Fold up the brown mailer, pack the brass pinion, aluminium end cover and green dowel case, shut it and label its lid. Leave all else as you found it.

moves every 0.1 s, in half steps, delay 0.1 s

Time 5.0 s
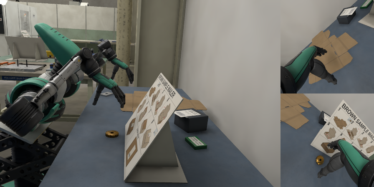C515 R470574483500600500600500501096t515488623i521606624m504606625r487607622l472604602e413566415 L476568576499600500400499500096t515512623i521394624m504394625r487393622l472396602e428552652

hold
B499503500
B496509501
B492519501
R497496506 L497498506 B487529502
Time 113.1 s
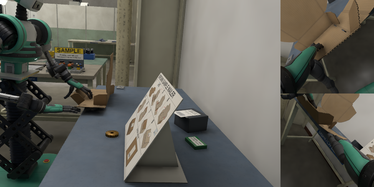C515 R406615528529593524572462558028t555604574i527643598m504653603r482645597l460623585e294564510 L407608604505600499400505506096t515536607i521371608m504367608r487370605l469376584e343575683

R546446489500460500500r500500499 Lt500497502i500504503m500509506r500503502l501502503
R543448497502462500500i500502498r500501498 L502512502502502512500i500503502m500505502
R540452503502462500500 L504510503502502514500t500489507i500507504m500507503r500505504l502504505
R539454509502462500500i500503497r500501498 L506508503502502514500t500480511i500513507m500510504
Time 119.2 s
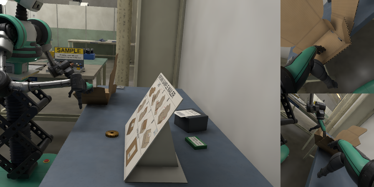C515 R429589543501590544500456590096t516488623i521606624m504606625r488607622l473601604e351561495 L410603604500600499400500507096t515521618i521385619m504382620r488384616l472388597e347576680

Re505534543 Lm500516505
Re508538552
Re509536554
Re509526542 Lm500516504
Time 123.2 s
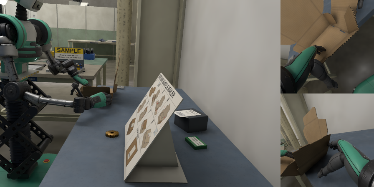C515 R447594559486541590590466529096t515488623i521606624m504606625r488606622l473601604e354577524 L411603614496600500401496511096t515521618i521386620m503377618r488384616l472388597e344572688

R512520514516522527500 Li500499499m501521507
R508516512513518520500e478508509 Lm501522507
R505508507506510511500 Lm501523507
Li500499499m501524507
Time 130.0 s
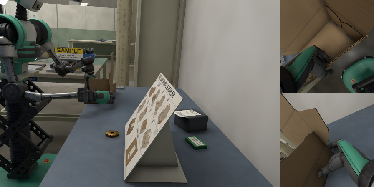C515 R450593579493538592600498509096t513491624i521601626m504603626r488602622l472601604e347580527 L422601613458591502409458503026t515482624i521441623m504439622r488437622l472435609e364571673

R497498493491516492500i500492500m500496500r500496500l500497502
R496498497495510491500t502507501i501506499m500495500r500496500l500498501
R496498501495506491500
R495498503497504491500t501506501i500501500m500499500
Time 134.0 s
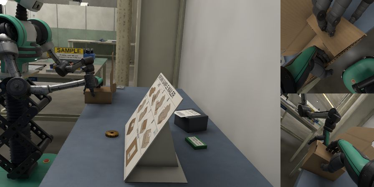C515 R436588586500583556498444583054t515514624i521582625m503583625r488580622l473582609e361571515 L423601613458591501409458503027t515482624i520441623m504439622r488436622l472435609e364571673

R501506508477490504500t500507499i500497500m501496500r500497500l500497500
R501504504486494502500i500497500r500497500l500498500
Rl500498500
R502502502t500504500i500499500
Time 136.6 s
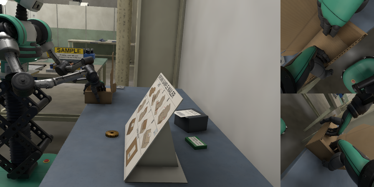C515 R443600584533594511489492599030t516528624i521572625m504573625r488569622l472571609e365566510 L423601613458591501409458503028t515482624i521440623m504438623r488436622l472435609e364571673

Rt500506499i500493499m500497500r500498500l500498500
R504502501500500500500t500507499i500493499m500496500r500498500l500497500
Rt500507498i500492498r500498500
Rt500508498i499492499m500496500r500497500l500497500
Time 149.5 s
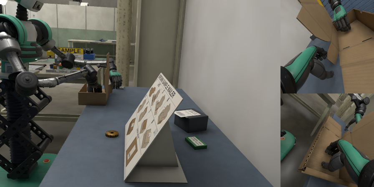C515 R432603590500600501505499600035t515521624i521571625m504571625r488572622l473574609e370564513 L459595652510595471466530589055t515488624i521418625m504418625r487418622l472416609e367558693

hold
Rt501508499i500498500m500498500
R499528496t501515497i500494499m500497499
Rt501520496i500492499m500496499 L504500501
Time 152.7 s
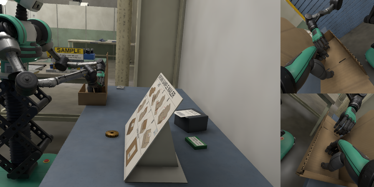C515 R432602590500600501505499600040t515519625i521574626m504572625r488572622l473574609e370564513 L432595630502595469495531595055t515488624i521418625m504418625r487418622l473417609e356565693

R497528493t499510498i500492499 Ll499498500
Ri500491499
Rt499510498
Ri500491499
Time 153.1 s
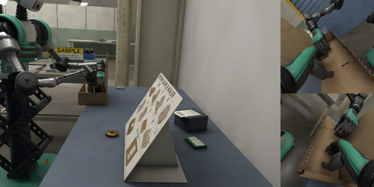C515 R432603590500600502505498600034t514524624i521573626m504572625r488572622l473574609e370565513 L433595627502595469495531595055t515488624i521418625m504418625r487418622l473415609e357565692

Rt500502500 Ll500500499
Rt500500501
Rt500499500
Rt500497500 Ll499500500
Rt501496501 L501502508
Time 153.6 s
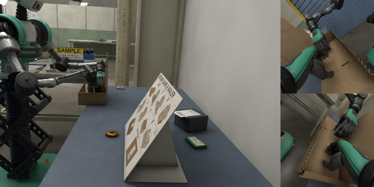C515 R432603591500600502505498600029t514528623i521573626m504572625r488572622l473574609e370565513 L433595628502595469495531595055t515488624i521418625m504418625r487418622l473415608e357565693

Rt501495501i500492499 L494502534
Rt501494501 L488502559
Rt501493501 L486500573
Rt501492501i500492499 L486500575l499500501
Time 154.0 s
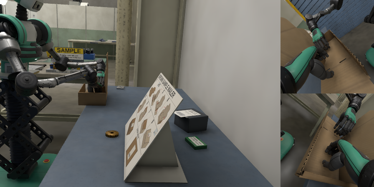C515 R432603591500600502505498600030t514527623i521572625m504572625r488572622l473574609e370565514 L431595635502595469495531595055t515488624i521418625m504418625r487418622l472415609e353564697

Rt501491501 L486500575l500500501
Rt502490502 L481502576502500498500
Rt502490502 L469502578501498492500l501501500
Rt502490502 L454502582502496488500
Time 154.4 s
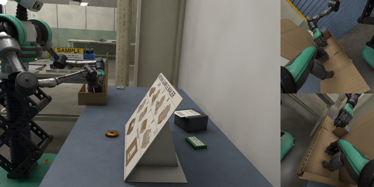C515 R432603591500600502505498600032t514525623i521571625m504572625r488572622l473574609e370565514 L428595649503595469495531595055t515488624i521418625m504418625r487418622l472415610e348561702

Rt502489502 L445502584501494484500
Rt502489502 L441502575501494484500
Rt502488502 L427500549501494482500
L414498520501494480500
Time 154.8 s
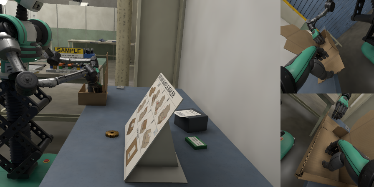C515 R432603591501600502505498600032t515525624i521571625m504572625r488572622l473574609e370565514 L418595665515594470494531595055t515488624i521418625m504418625r487418622l473416609e331557710

Rt502487501i500494499 L402496502502494478500
L407498488503494480500
Rt502486502i500497500 L431498464502496486500
L462500439501498494500
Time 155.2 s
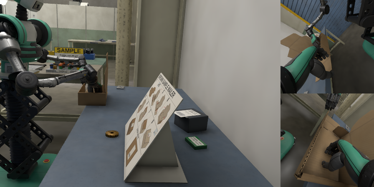C515 R432603591501600500505500600032t515522624i521566624m504572625r488572622l473574609e371564514 L398594667531591472495531595055t515488624i521418625m504418625r487418622l473416609e302553707

Ri500502501m501500501 L485500422e483500491
Rt501487501i500503500 L492502426e498498500
Ri500504501 L496500453
Ri500505501
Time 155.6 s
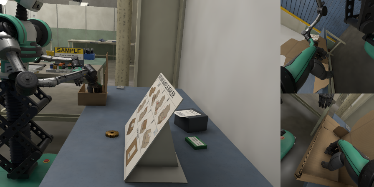C515 R432603591501600500505500600031t516523625i521566625m504572625r488572622l473574609e371564514 L394594654533590473495531595055t515488624i521418625m504418625r487418622l473416609e300553706

Rt500487501i500506501
Ri500507501
Ri500508501
Rt499487501i500508501m499500500
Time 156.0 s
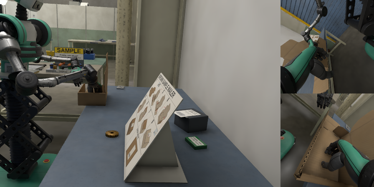C515 R432603591501600500505500600033t516522624i521568625m504572625r488572622l473574609e371564514 L394594652533590472495531595055t515488624i521418625m504418625r487418622l473416609e300553706

Ri500508501 L504500499
Rt499486501i500508501 L506500499
hold
Rt499486501i500509502
hold
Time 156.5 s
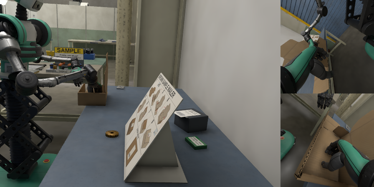C515 R432603591501600500505500600033t516522624i521570625m504572625r488572622l473574609e371564514 L394594652533590472495531595055t515488624i521418625m504418625r487418622l473416609e300553706

hold
Ri501509501m501500500 L532500489500498500500
Ri501509501 L562500482500496500500
Rt499489500i501509501 L579498477500496500500
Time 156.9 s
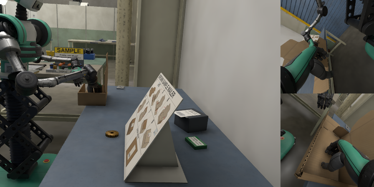C515 R432603590501600500505499600037t515520625i521571625m504572625r488572622l473574609e370564514 L398594651533590473494531595055t515488624i521418625m504418625r487418622l473416609e306555707

Rt499490500i501509501 L579498475500496500500
L578498470
Rt498492500 L575500466
Rt498494501 L561500451
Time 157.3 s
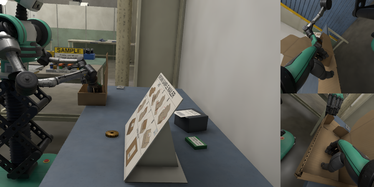C515 R432603590500600501505499600039t515518624i521571625m504572625r488572622l473574609e370564513 L413594646533591474492531595055t515488624i521418625m504418625r488418622l473416609e321560707

Ri501510502 L547500437
Rt498496501 L531500426
Rt498496501 L518500426
Rt498497500 L505500434
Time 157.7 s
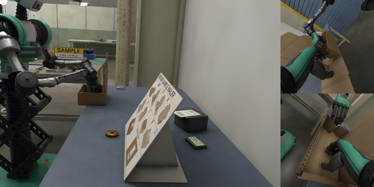C515 R432603590500600500505500600039t515518625i521571625m504572625r488572622l473574609e370564513 L421594634533591474492531595054t515488624i521420625m504418625r488418622l473416609e331565702

Rt498497500i500510501 L499500447i501498500
Rt498498500 L497500469
L500500488
Rt498499500
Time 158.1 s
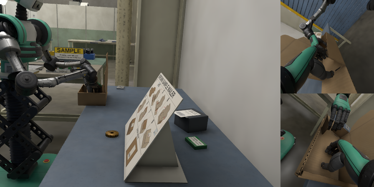C515 R432603590500600501505499600038t515519625i521572625m504572625r488572622l473574609e370564513 L421593625534590474492531595055t515488624i521418625m504418625r488418622l473416609e333567700

Li500499500
Rt498500500
Rt498501500
hold
Rt498502500 L503502507
L504502539
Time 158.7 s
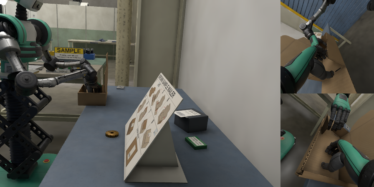C515 R432603590500600501505499600038t515519624i521573625m504572625r488572622l473574609e370564513 L421593625534590474492531595055t515488624i521418625m504418625r488418622l473416609e333567700

Rt498502500i501508501 L503502578
Rt498503500 L503502602
Ri501507502 L497502603500498502500
L475506591499486508500i500501500
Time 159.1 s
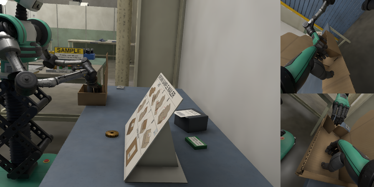C515 R432603590500600501505499600038t515520625i521573625m504572625r488572622l473574609e370564513 L420593642534590473492531595056t515488624i521417625m504418625r488418622l473416609e327561706

Rt498504500i501507502 L448508579498476514500e417466525
L431508572497468518500e398466513
Rt498505500i501507501 L428510569497466520500
L432516554495464519500
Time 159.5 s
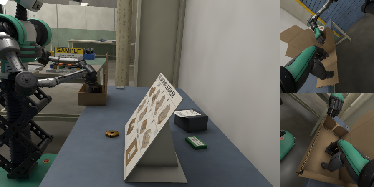C515 R432603590500600501505499600037t515520625i521573626m504572625r488572622l473574609e370564513 L410595656530592477474532591055t515488624i521418625m504418625r488418622l473416609e314556709

Ri500506501 L435524536493464517500
Rt498505499 L439528524491464515500
L440530522491466515500
Rt499506499 L442528521491466515500
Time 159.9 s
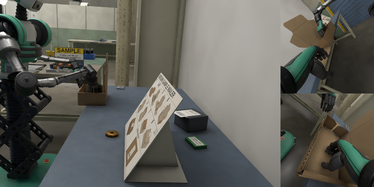C515 R432603590500600501505499600036t514521625i521573626m504572625r488572622l473574609e370564513 L395600663525594478447533578055t515488624i521418625m504418625r488418622l473416609e290551702

Rt499505499 L446526519493468515500
L465518514496478510500
Ri501505500
Rt500503499
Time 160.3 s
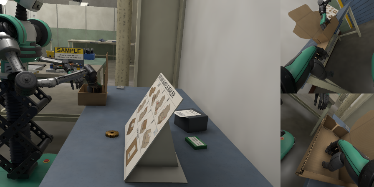C515 R432603590500600502505498600034t514523624i521572626m504572625r488572622l473574609e370564513 L387603666523595478433531567055t515488624i521418625m504418625r488418622l473416609e281549695

hold
Rt501502500
Lt505498501i500496500
Rt501502500 Lt530482499i501481498m500488502r500496500l499499500
Ri500504502 Lt551459486i503463490m500463499r499485500l497493498
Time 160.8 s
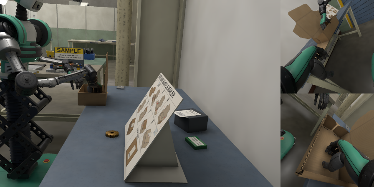C515 R432603590500600501505499600034t514523624i521573625m504572625r488572622l473574609e370564513 L387603666522595478433531568055t518487625i521416625m504418625r488417622l473416609e281549695

Rt501501501m499500501 Lt549438468i504453480m500442487r497461494l493482493
Ri500504502 Lt520430455i504462478m500448481r496447480l490469482
Lt490443461i503479485m500470483r496456477l491470480
Rt502501500 Lt487470478i501491492m500489491l494480483
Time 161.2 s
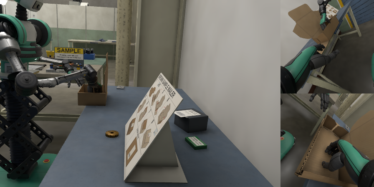C515 R432603590500600501505499600034t514523625i521572626m504572626r488572622l473574609e370564513 L387603666522595478433531568042t573418589i525366605m504357612r484370611l464391598e281549695

Rm500500499 Lt487487492i501494494m500494493
Rt502500500 Lt494496499i500495495m500494494r500498497l499498497
L494516497498492500500r500498498
Rt502500500 L479544494496478497500r500499498
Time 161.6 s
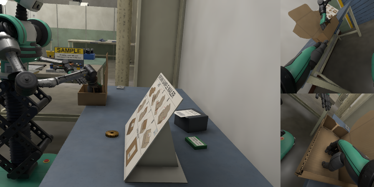C515 R432603590500600502505498600034t514523624i521572626m504572625r488572622l473574609e370564513 L387603666522595478433531567029t557397574i527357598m504347603r483356599l461380589e280549694

Ri500505500 L465566492497466495500m500500499
Rt503500500 L461574489495462493500
Ri499505500 L476568486497462493500
L501560480499466496500
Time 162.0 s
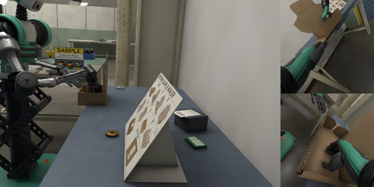C515 R432603590500600501505499600034t514523624i521572625m504572625r488572622l473574609e370564513 L381616665531593481421536549029t556396575i526357597m504347602r483355597l461380589e271550677

L532540479500474498500
Rt504498501 L556518483500484498500
Ri500504502 L567504487500490500500
L573500490500494500500
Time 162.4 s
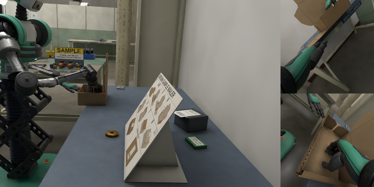C515 R432603590500600501505499600034t514523624i521572625m504572625r488572622l473574609e370564513 L386623662535593486415538536030t556396575i526357597m504347601r483355597l461380589e273555672

Ri500504502 L564492503500504500500
L549476524500520500500
L534458538500534500500
L526448537500538500500m500500501
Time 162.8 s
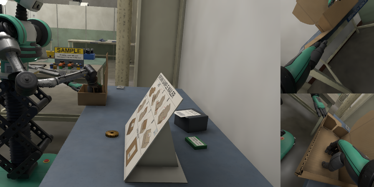C515 R432603590500600501505499600034t514522624i521571626m504572625r488572622l473574609e370564513 L398620663534593484417537542029t556396575i526357597m504347602r483355597l461380589e284562681

Rt505498501 L526446527498540500500
Rt505498500 L527448519498540500500
L534452514498538500500i501499499
Ri500506500 L537456508498538500500i501498498m500500499
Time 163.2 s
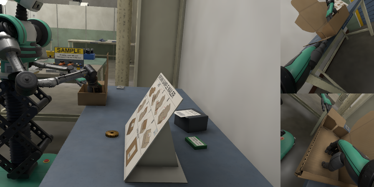C515 R432603590500600501505499600034t514522625i521571626m504572625r488572622l473574609e370564513 L402610668529593476430538561029t556396575i526358598m504347602r483355597l461380589e291561692

L540458505496538499500m500499499
L541458499496540499500i500497496m500500499
Rt502499501 L541458495496538499500
L542458489498538500500i500497497
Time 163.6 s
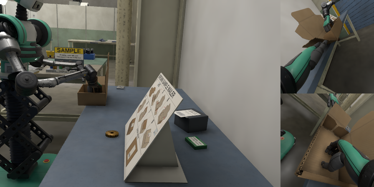C515 R432603590500600501505499600035t517522624i521572625m504572625r488572622l473574609e370564513 L409602669522592468449539577029t556396575i527358598m504347602r483355597l461380589e305561702

Rt501498501 L542458481496538501500
L543458475496538501500m501500500
Rt500498501 L542460466494538499500i500500499
Ri499505502 L544460457494538499500
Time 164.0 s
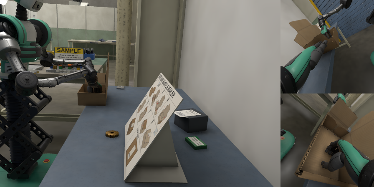C515 R432603590500600500505500600035t517522624i521572625m504572625r488572622l473574609e371564513 L416593665513591461471541587030t556396575i527355595m504348603r483355597l461380588e323560707

L535470461494530499500m500498499
Rt500498501 L520484477i500499498m500498498
Rt500498500 Li500499498m500497497
Rt499498500 L502502500500500500500i500499498m500502501
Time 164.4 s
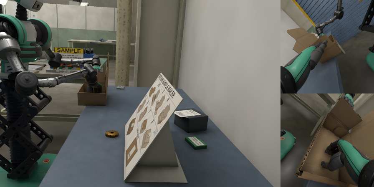C515 R432603590500600501505499600035t516522625i521571626m504572625r488572622l473574609e371564513 L422587659506590457490544589029t556396575i526357598m505347603r483355597l461380588e338560706

L504502501m500497496
Ri501506501
hold
Lm500496494
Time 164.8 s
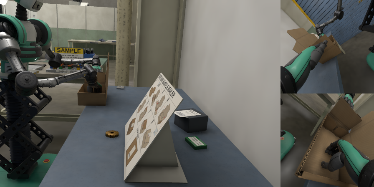C515 R432603590500600501505499600035t516522624i521571625m504572625r488572622l473574609e370564513 L422587659506590456490544589028t556396575i526359600m505348604r483355597l461379588e338560706

Rt498498500 Li500498497m500499498l500500499
Lt512510505i499503503r500501501
Lt523535522i497515513m499511509r501506507
Lt512565539i496522517m499527516r502513512l503502503
Ri501507501 Lt476587545i496528517m499541518r504527520l507508507
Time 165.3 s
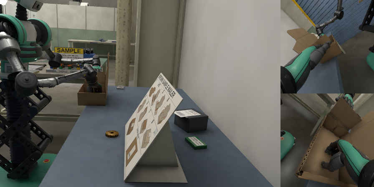C515 R432603590500600501505499600035t516521624i521571625m504572625r488572622l473574609e370564513 L422587659506590456490544589037t573415586i524370611m504354610r483359601l461381591e338560706

Rt497499501 Lt445583530i498519510m500529511r504531518l510513511
Lm500518504r503524511l508510508
Lt471529499r502515505l504506505
Lt488511497m500505500r500505501l501503502
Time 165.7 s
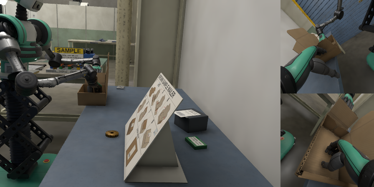C515 R432603590500600501505499600035t516522625i521572625m504572625r488572622l473574609e370564513 L422587659506590456490544589096t523508625i521394624m504393625r488393621l471394601e338560706

Rt496498500 Lt492505498r500501500
L503500494496500501500t494496501i500503501m500504500r500502500l501503502
L504498476484502499500i500505501m500505500r500504500l501503502
L507496457470502497500
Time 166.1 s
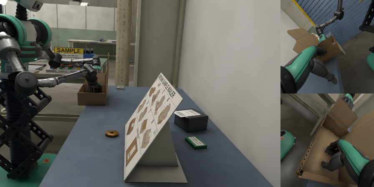C515 R432603590500600501505499600035t516522625i521572625m504572625r488572622l473574609e370564513 L422587658506589455490546588096t516510624i521396625m504397625r488396622l472397603e338561706

Rt495498500 L507494444460504497500t500495501i500503501m500501500l500502501
L508494442458504497500t500486502i500506502m500502500r500506500l500505502
L508496442460504497500t500471502i499514503m500506501l500504502
L508496439464502498500t502457497i499522502m500512500
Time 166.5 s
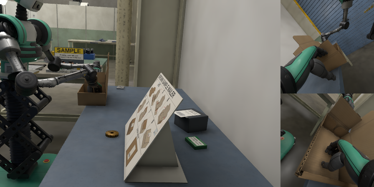C515 R432603590500600501505499600035t516522624i521572625m504572625r488572622l473574609e370564513 L423584647506574433494567574081t515499626i521404627m504401625r488402622l472402605e339567699

L509496433468500499500t502460494i499521500m500512500r500502500l500502501
Rt494498500 L510496431474500498500t502475492i500516497m500512499r500504500l500504502
L507498446488500498500t498527500i501493497m500503500r500510500l501509503
L506502464504500501500t498536503i501482498m500499500r500508500l501506502
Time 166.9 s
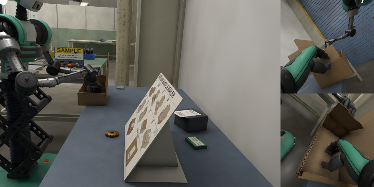C515 R432603590500600501505499600035t516522624i521572625m504572625r488572622l473574609e370564513 L424583634507558419495581558017t517456621i520432626m504416625r488406622l472405607e340573689

L504504476512500502500i501477499m500496500r500504500
L505504481512500500500i501485498
Rt494498500 L505504483512500500500i500497500
L505504481512500502500i500504501m500498501
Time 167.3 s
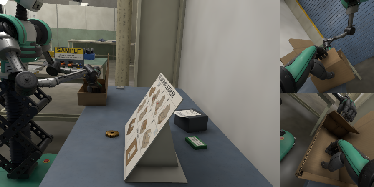C515 R432603590500600501506499600035t516522624i521572625m504572625r488572622l473574609e370564513 L424583629507564423495577563067t515493625i521407624m504414625r488413622l473410609e341573688

L505506481512500502500m500498501
L505504483510500502500
Rt493498500
Li500501500
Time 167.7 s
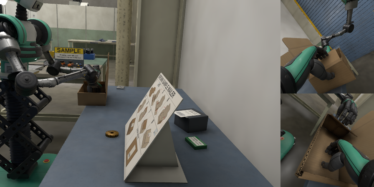C515 R432603590500600501506499600035t516522624i521572625m504572625r488572622l473574609e370564513 L424583627506569427495573568067t515495624i521413625m504413625r488413622l473410609e342573689

Lt500497500r500502500l500503501
Lt500492500i500504500m500502500r500505500l500506501
hold
Ri502507502 L503506494510500502500t500492500m500503500r500504500
L503508492524500502500
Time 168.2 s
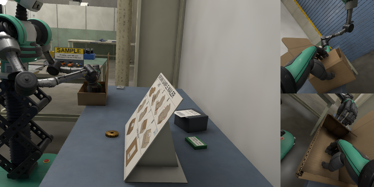C515 R432603590500600501506499600035t514522624i521572625m504572625r488572622l473574609e370564513 L424583627506569428495573569064t515494624i521416625m504413625r488417622l473416610e342573689

L506510491534500502500
Rt497499500 L505512493536500502500
Rt498499499 L505512495538500504500t500493500i500503500m500504500r500502500l500502499
Rt499499500 L505514495538500504500t500493500i500504500m500505500r500503500l500503499
